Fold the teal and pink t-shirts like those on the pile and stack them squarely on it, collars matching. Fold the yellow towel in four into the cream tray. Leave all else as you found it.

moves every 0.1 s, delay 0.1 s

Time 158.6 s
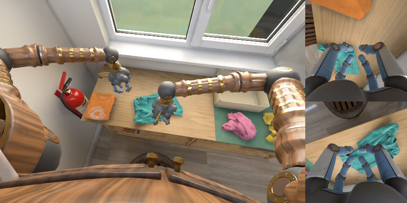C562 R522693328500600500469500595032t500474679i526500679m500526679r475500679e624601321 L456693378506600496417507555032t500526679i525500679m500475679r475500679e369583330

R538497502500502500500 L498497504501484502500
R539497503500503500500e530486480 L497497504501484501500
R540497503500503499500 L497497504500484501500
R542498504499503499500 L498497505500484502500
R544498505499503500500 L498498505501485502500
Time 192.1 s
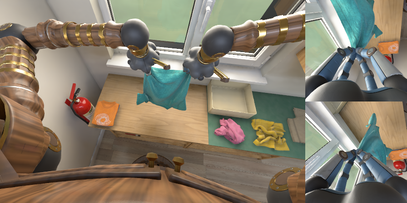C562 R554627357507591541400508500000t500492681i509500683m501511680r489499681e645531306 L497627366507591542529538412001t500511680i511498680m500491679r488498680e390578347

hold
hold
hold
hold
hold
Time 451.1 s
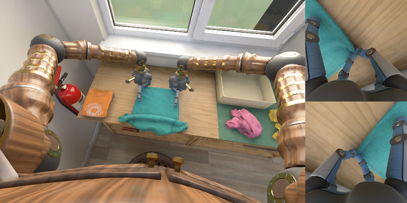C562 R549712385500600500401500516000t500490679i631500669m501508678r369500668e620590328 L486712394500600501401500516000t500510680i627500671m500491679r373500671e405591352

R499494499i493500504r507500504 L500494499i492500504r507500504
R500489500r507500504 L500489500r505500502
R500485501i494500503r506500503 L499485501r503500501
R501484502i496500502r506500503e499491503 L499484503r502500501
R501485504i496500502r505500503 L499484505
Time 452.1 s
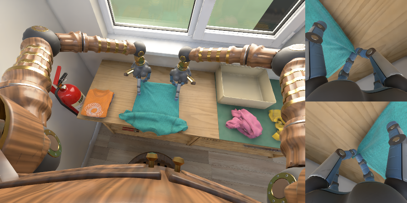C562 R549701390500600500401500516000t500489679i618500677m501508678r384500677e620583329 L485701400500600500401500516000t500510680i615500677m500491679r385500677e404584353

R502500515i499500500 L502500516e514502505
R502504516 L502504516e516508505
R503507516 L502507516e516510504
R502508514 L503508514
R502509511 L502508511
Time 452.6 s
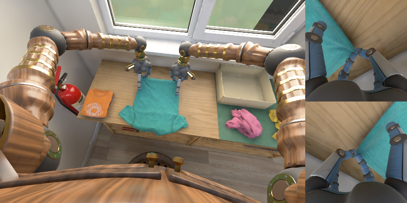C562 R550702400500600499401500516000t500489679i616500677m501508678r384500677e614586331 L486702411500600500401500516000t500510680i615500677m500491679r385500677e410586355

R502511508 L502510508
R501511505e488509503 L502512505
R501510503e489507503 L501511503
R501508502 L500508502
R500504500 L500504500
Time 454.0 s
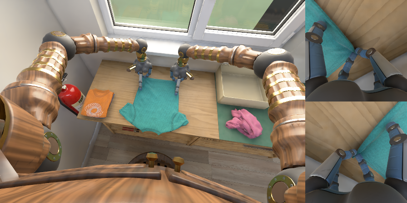C562 R551709404500600500401500516000t500489679i616500677m501508678r384500677e610591332 L487709415500600500401500516000t500510680i615500677m500491679r385500677e414591355

L500502499t500501496i516500491m500504493r484500491
L500502499t500513498i522500487m500485499r478500487
L499501499t500517500i518500489m500480501r483500489
Lt500517501i512500491m500480503r487500491
Lt500507501i509500492m500491502r490500492
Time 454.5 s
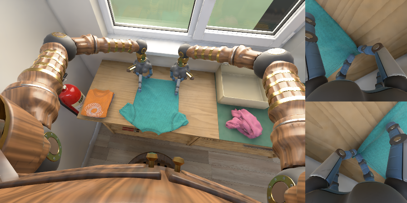C562 R551709404500600500401500516000t500489679i616500677m501508678r384500677e610591332 L486710415500600500401500516033t500527678i639500663m500474678r360500663e415592355

Lm500498501
L499498499i504500497r497500497
hold
Li501500500r498500498
L500498499r499500499
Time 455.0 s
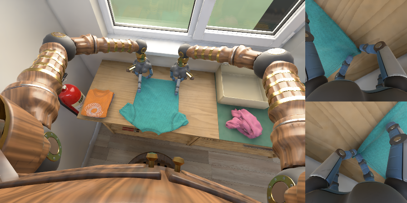C562 R551709404500600500401500516000t500489679i616500677m501508678r384500677e610591332 L486710415500600500401500516037t500528679i646500657m500472679r355500658e414591355

L499489498
L498480495e496489502
L497477491r500500501e493486502
L497479486r499500499e491488500
L499482476e488490498
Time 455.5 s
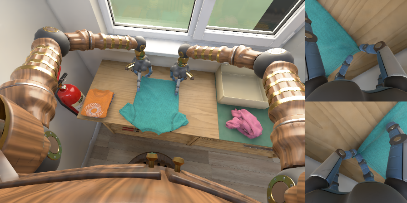C562 R551709404500600500401500516000t500489679i616500677m501508678r384500677e610590332 L485702413500600501401500516037t500528679i646500657m500472679r354500658e411586355

L501485467e487492497
L502488458e486493496
L503490452e485492495
L505492449e489495496
L506494448e491499496
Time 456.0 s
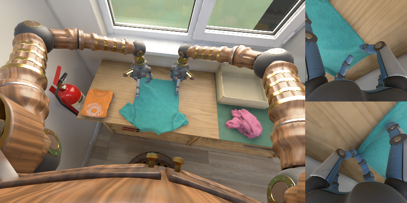C562 R551709404500600500401500516000t500489679i616500677m501508678r384500677e610590332 L486695389500600501401500516037t500528679i646500657m500472679r354500657e399579352

L508495449e494501497
L509497451e499502499
L512499455
L515499457
L518500456
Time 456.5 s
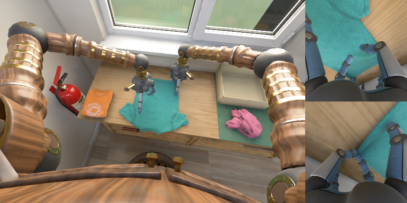C562 R551709405500600500401500516000t500489679i616500677m501508678r384500677e610591332 L492694363500600501401500516037t500528679i646500657m500472679r354500657e398580351

L522500456e517510506
L526500457e523511508
L528499459e528512509
L531500464
L533500471
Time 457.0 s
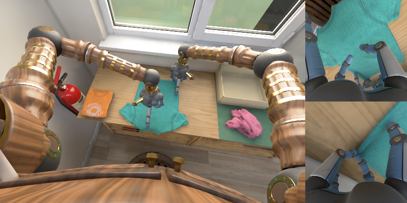C562 R551709405500600500401500516000t500489679i616500677m501508678r384500677e610591332 L506694341500600501401500516037t500528679i646500657m500472679r354500657e410586355

L535500479
L536500484
L539501487e540510506
L542504488e543510505
L544505490e544512502
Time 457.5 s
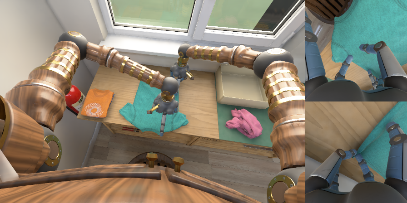C562 R551709405500600500401500516000t500489679i616500677m501508678r384500677e610591332 L525695333500600500401500516037t500528679i646500657m500472679r354500657e427592358

L544506490e543512500
L544507490e543512498
L542509491e542511496
L537511493
L532512495
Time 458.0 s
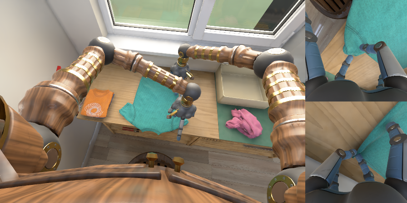C562 R551709405500600500401500516000t500489679i616500677m501508678r384500677e610591332 L549699328499600500401499516037t500528679i646500657m500472679r354500657e452598358

L524512496
L517509497
L509505498
hold
hold
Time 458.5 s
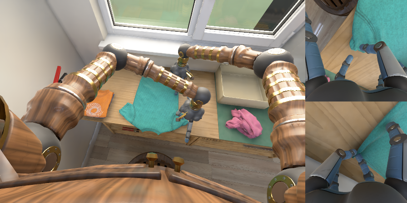C562 R551709405500600500401500516000t500489679i616500677m501508678r384500677e609591332 L559704327500600500401500516037t500528679i646500657m500472679r354500657e464603354

hold
hold
hold
L498499500
hold
hold
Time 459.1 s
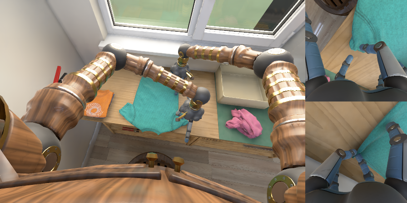C562 R551709405500600500401500516000t500489679i616500677m501508678r384500677e610591332 L559704327500600500401500516037t500528679i646500657m500472679r354500657e463603355

hold
L499502498
L499505498
L499508498
L499511498e503504498
L499513499
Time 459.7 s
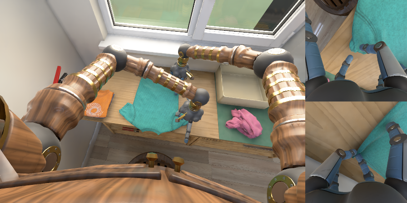C562 R551709405500600500401500516000t500489679i616500677m501508678r384500677e610591332 L559707327500600500401500516037t500528679i646500657m500472679r354500657e464605354

L500512500
L499509499
L499506498
L499503499
hold
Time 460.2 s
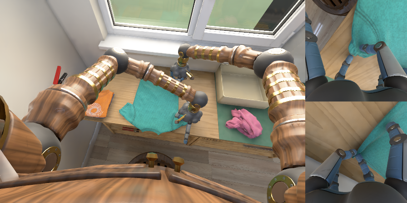C562 R551709405500600500401500516000t500489679i616500677m501508678r384500677e610590332 L559712327500600500401500516036t500527678i646500657m500472679r354500657e465607353

hold
L499502499t500499501m500502500
L498502499t500496501m500505500
L497502499m500505500
L497502499t500496501m500505500
L497502499t500496501m500506500
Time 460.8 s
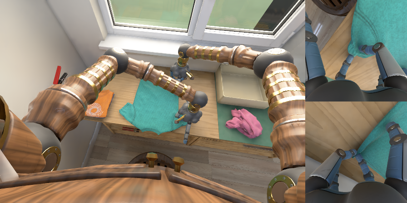C562 R551709405500600500401500516000t500489679i616500677m501508678r384500677e610591332 L558712327499600501401499516028t500523678i646500657m500476679r354500657e465607353

L497502499t500496501m500506500
L497503499t500496500m500506499
L497503499t500496500m500506499
L497502499t500502501m500505500
L497502499m500505500
